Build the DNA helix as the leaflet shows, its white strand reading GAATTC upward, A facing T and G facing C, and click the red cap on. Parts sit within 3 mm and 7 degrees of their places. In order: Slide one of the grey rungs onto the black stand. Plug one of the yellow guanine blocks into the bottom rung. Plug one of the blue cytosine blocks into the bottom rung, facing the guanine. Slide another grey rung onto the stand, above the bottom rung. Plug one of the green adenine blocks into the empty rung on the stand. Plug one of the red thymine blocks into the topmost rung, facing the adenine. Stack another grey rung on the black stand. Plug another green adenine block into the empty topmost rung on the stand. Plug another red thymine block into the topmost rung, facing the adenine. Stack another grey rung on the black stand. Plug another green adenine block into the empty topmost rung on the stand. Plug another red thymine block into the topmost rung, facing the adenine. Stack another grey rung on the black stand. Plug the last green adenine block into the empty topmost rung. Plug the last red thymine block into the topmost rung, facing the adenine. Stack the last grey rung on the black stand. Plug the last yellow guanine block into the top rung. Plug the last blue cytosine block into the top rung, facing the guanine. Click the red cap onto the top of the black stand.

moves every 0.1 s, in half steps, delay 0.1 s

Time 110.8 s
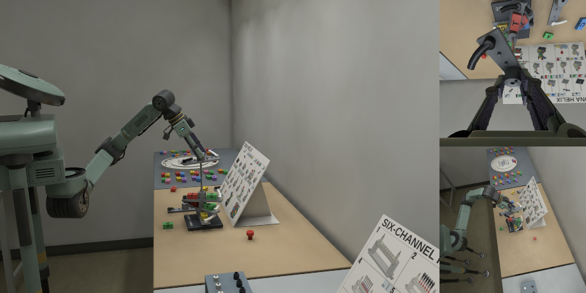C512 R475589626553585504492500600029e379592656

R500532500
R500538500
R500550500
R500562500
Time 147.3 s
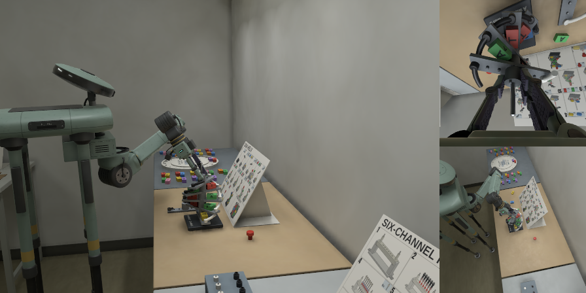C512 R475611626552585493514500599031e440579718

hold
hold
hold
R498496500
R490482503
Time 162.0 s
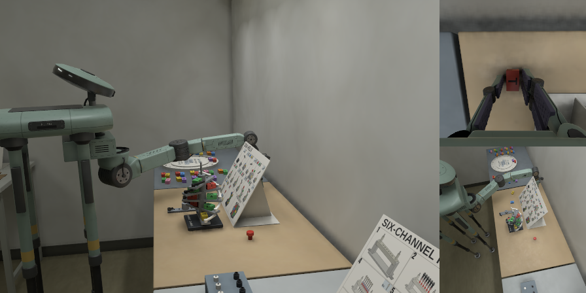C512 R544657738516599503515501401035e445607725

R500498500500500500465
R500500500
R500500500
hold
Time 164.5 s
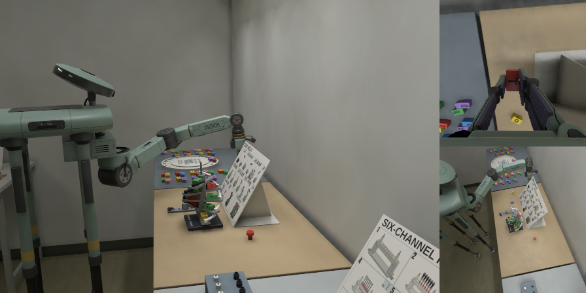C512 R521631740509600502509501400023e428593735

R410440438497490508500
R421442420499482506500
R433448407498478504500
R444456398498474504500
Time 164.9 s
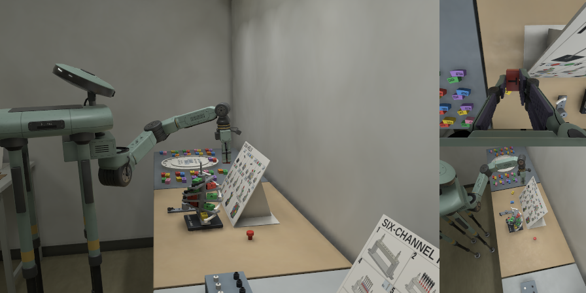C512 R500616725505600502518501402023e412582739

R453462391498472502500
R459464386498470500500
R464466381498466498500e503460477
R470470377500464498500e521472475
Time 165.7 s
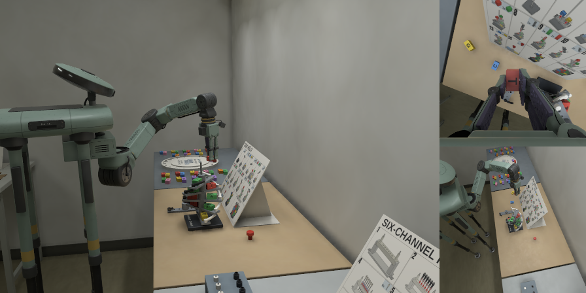C512 R485603678506600505560501420023e416570730

R484486377504460496500e569484438
R484488375503460494500e577490429
R487494387504462496500e566488426
R491500404504466496500e558492429
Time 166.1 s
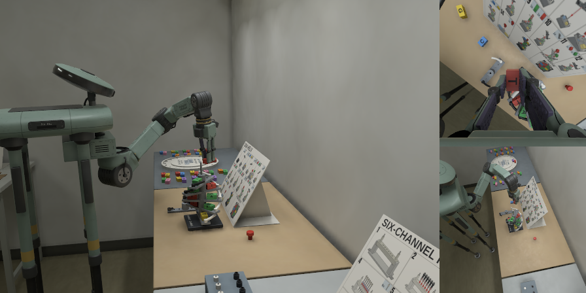C512 R482600651508599511581500441023e432568717

R492506428504474498500e544496445
R495512452502484498500e524496463
R500510480500492498500
hold
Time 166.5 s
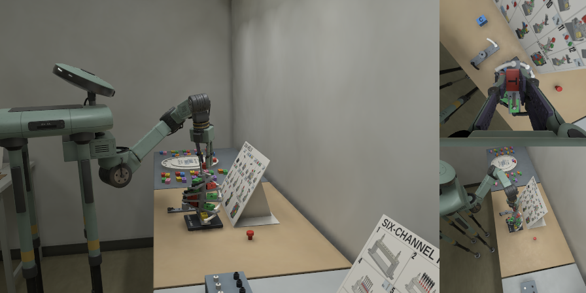C512 R480601635507599516591500458023e441566705

R500500500
hold
hold
hold
R500514502498498502500
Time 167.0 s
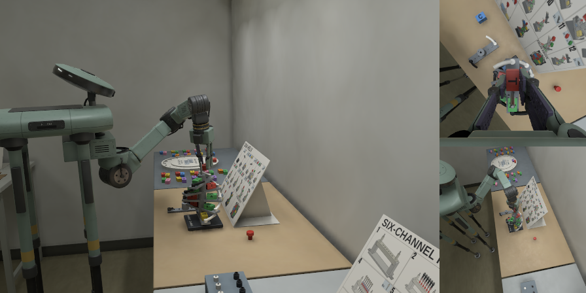C512 R480602634507599515591500459023e441566705

R500530502
R500534500498500502500
R500530500498500502500
R500520500
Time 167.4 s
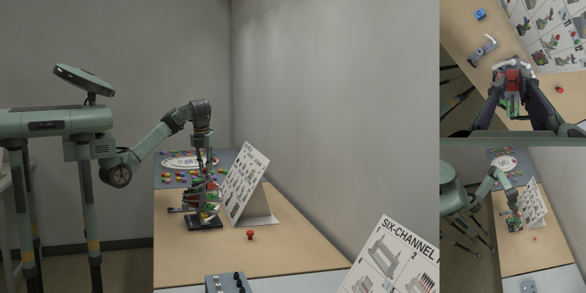C512 R480607634506599514591500459023e442568706

R500514500
R500510500
R500510500
R500508502
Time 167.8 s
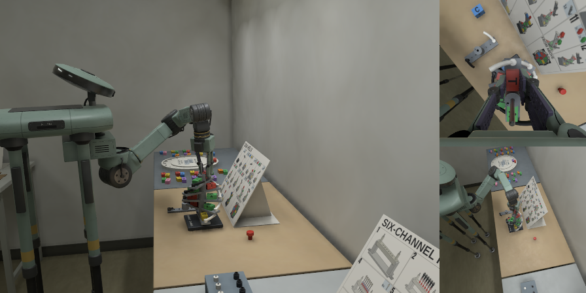C512 R480610634505599514591501459023e442569707

R500506502
R500504500
hold
hold
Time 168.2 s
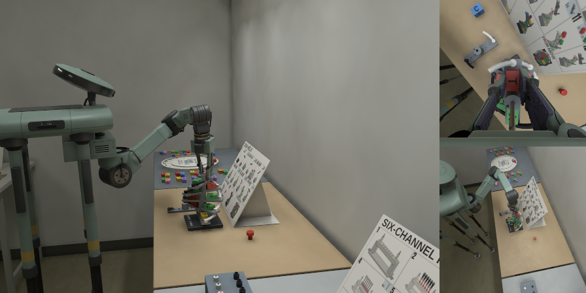C512 R480612634505599514591501460023e443570707

hold
R500500500500500500512
hold
hold
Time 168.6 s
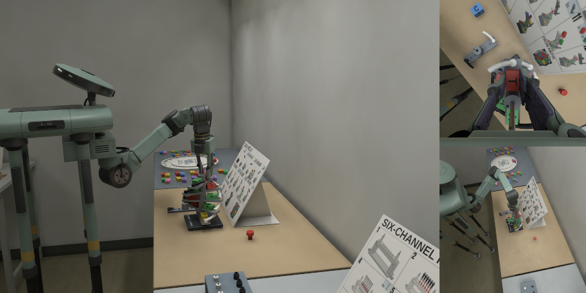C512 R480612634505599514591501459027e443570707

hold
R500488500
R500470500
R495452511496504500511
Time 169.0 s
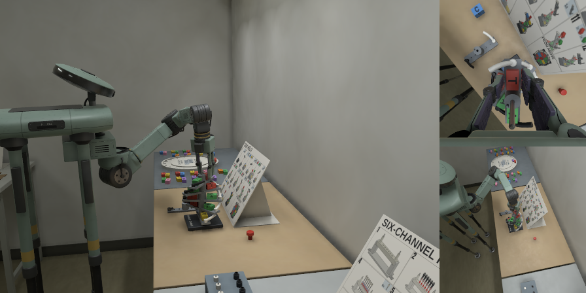C512 R480610634505599514591501459035e442569707

R487442530490510503500e483504528
R474454557481518510500e477532561
R459480583472528517500e470566590
R450510596468536524500e453578602
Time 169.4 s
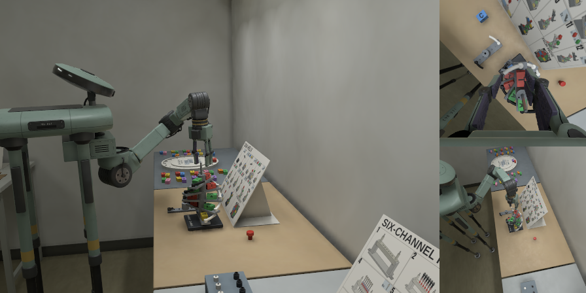C512 R476600643502600503587500450046e439571713

R448534592467542528500e436570596
R448560576469548530500e431556580
R454584554473548531500e442542557
R460604535479552531500e460530537
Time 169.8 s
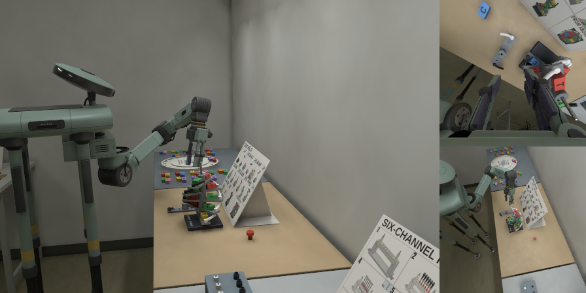C512 R464612662476595481563500422046e423588736

R468608520483552526500e488524515
R473606509489552523500e510518501
R480596504492550519500e523506489
R488580501496542515500e531512486
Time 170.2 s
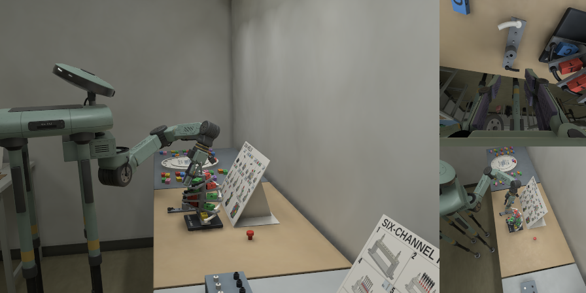C512 R458632664455588484534500406046e422592738

R492558501499528508500e525512489
R496534500500516504500e513502492
R500512500e504494496
Re500496498
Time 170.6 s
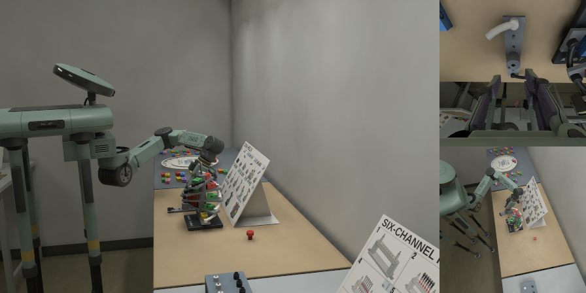C512 R457643665447585492516500401046e427593736

hold
hold
R500516500
R500532500498502500500
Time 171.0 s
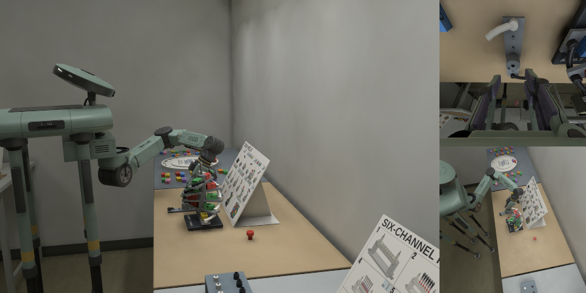C512 R457643664448585492516500401046e427593735

R500538500
R500536500
R498528498
R500520500
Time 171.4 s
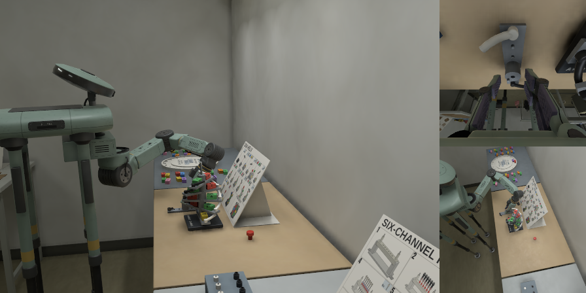C512 R457651664447585492515500401046e428597736

R500514500
R500512500
hold
hold
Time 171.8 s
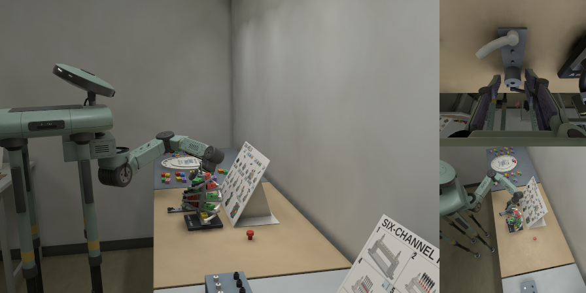C512 R457654664447585492515500401046e428598736

R500500500500500498460
R500500500500500500460
R500500500500500500460
R500500500500500500460
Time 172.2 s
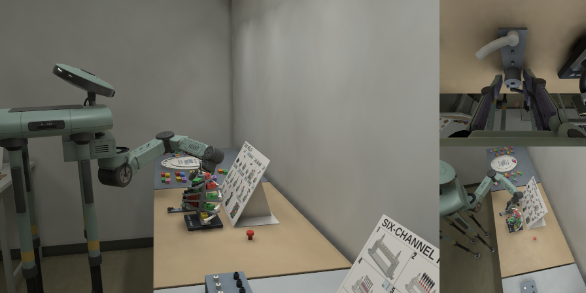C512 R457654664447585492515500401036e428598736

hold
hold
hold
hold
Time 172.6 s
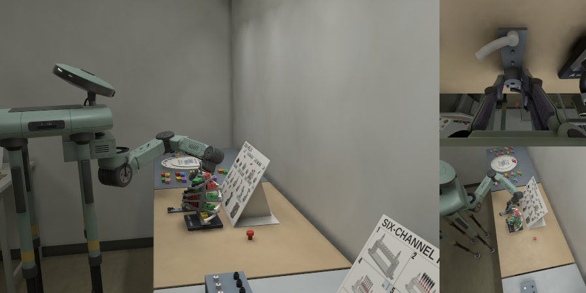C512 R457654664448585492515499401031e428598736

R500496500
R500482500
R500468500
R500454500
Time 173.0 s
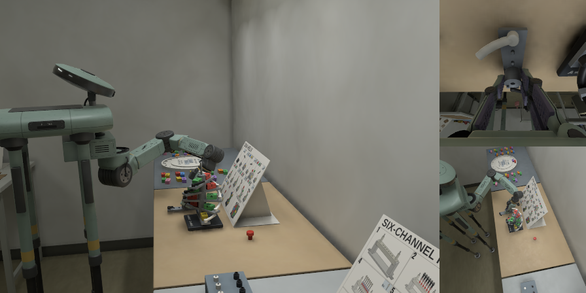C512 R457651664448585492515499401031e428598736

R500448500
R502466500
hold
R500500500
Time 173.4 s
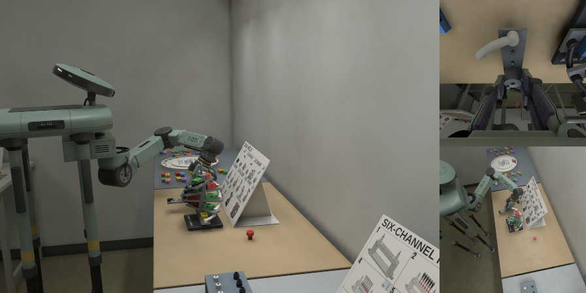C512 R457643664448585492515499401031e427593736

hold
R498496500500498500500
R498478498500494500500
R497456494500486500500
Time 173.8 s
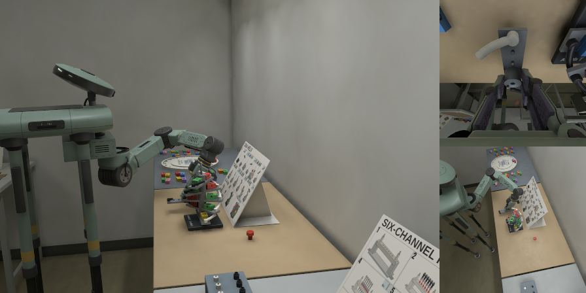C512 R457642664448585491516500401031e427593736

R496430484500472500500
R493410477500458502500
R492396469500446502500e456450503
R494390462498436502500e459472509
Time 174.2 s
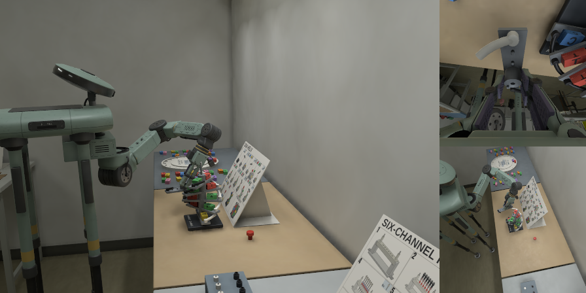C512 R456626660451585479539500408031e422584735

R501390456498432502500e471488509
R509392451498428502500e485496506
R520402441498428502500e500496498
R533410436498426500500e513494490
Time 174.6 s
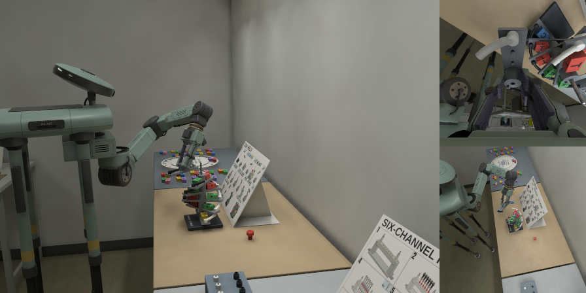C512 R457602651468585457580500440031e415580736

R546422430500426500500e526488481
R556434429500426500500e533482472
R562446429500430500500e536476466
R560464439500440500500e518462464
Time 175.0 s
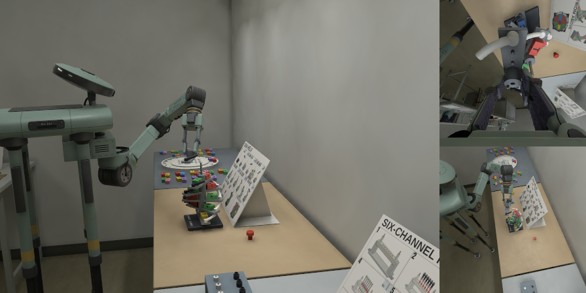C512 R467586636494585448599500490031e420576732

R545486455500456498500e501464474
R531506470500472498500e502484486
R517510488500486500500e506500497
hold
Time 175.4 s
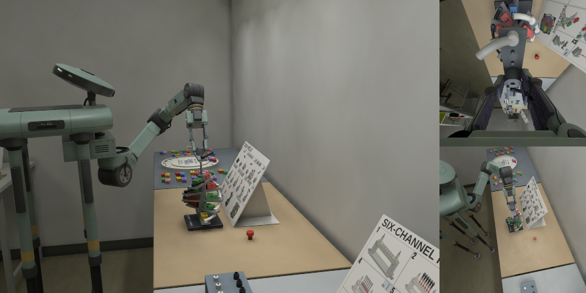C512 R476584627510585448598500519031e423570726

hold
R500500500500500498500
hold
hold
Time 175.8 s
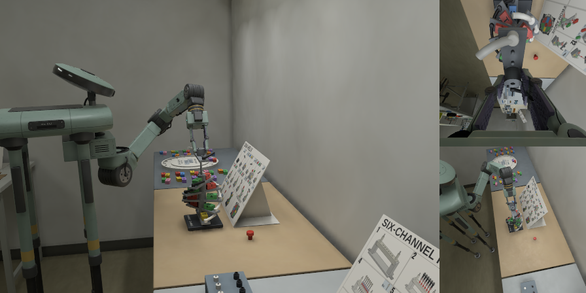C512 R476584627511585448598500520031e423570726

R500508500
R500516500
R500518500500498500500
R500514500
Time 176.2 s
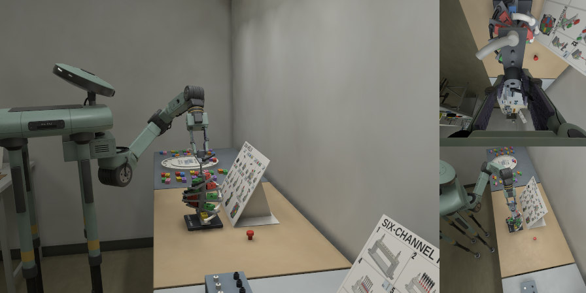C512 R476586627511585448598500520031e423571727

R500514500
R500514500
R500512500
R500510500
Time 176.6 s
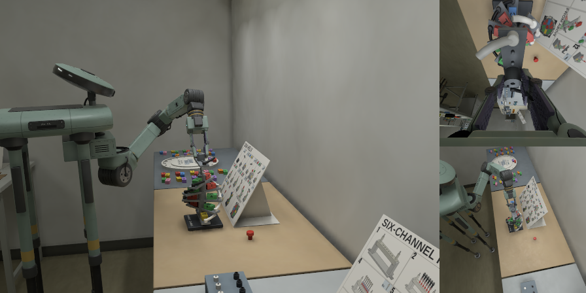C512 R476590627511585448598500520031e422572728

R500506500
hold
hold
R500506500500502500500
R500516500
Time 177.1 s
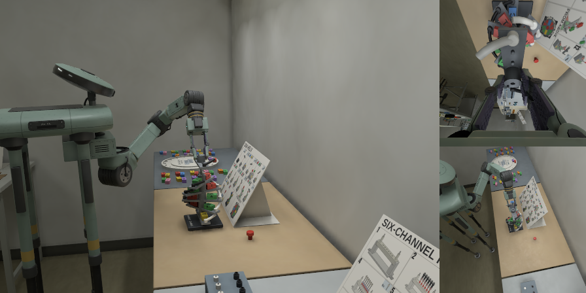C512 R476591627511585448598500520031e422572728

R500530500
R500540500
R500536500
R500526500e503516508
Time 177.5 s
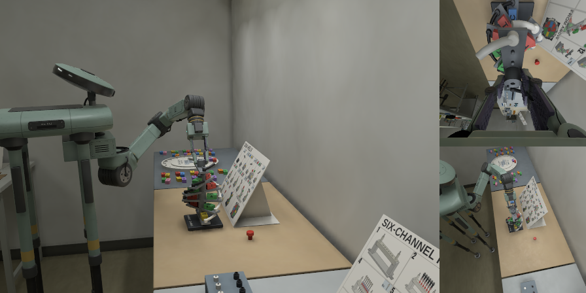C512 R476597627511585448598500520031e422574730

R500516500
R500510500
R500508500
R500508500
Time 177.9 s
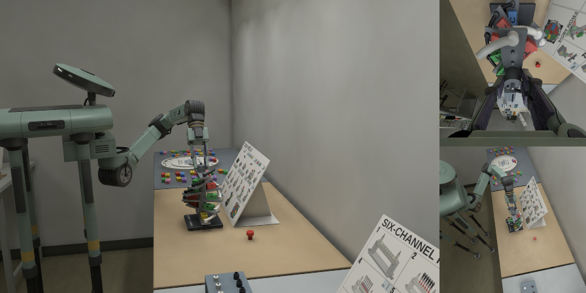C512 R476601627511585448598500520031e423577731

hold
hold
R500502500500500500513
hold
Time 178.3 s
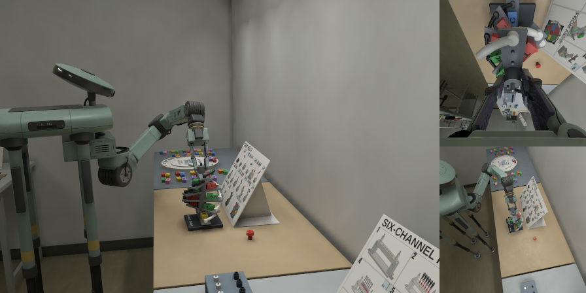C512 R476602627511585448598500520031e423577731

hold
hold
R500496502
R497480512
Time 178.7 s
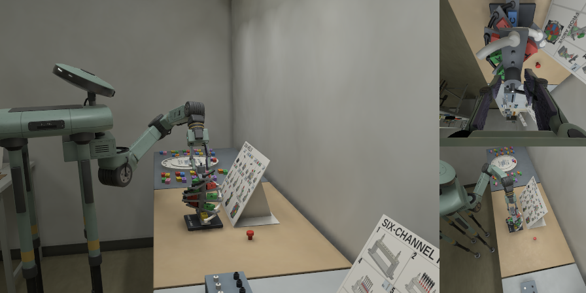C512 R476602627511585448598500520044e423577731

R495462527500500500492
R491446547502502500500
R488448570506504501500
R485478596512510503500e469516526
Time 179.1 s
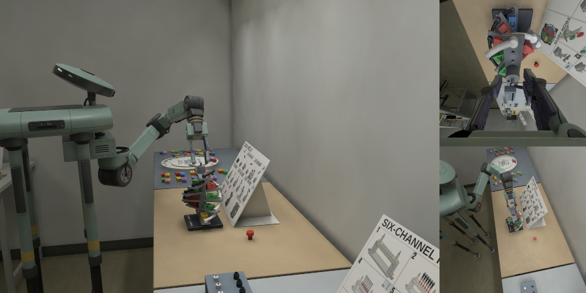C512 R475595633511585449598499519038e419576732

R483514617518514502500e466532534
R484540625521516504500e462538537
R484550623523518503500e462538535
R481556621522518502500e459540533
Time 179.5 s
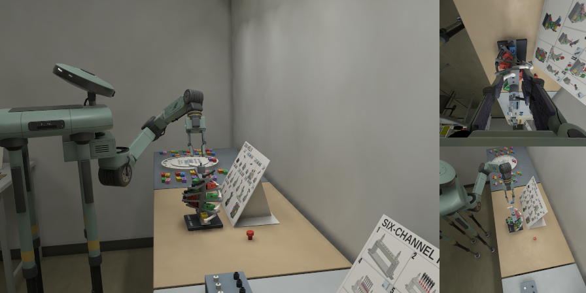C512 R471595656505590458599499511036e412581739

R483558619522518502500e459540529
R483560619524520501500e442518523
R483562619524520499500e431500516
R481560619524520499500e423492513
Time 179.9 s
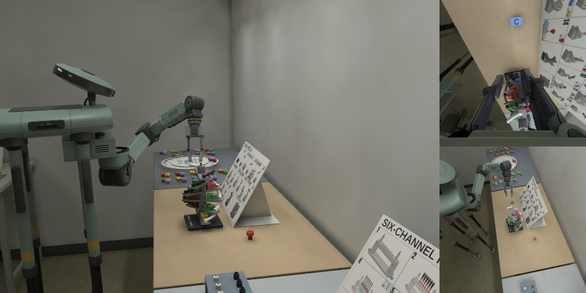C512 R467607681500596472600499497036e401589745

R483560617522520498500e424488507
R483560619522520498500e428494504
R481558619522518498500e436506505
R481554617522518496500e434502501
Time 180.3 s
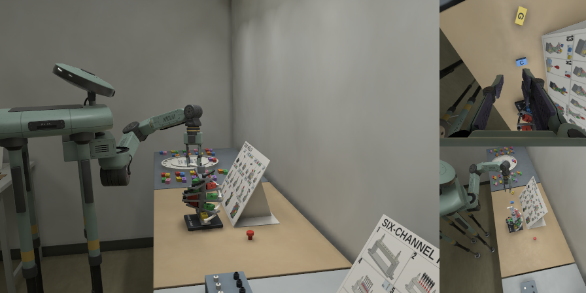C512 R463620707498599488598500482036e385588747

R481554617519518494500e436504499
R481552619519516494500e444524504
R483552617519516494500
R482550609517514494500
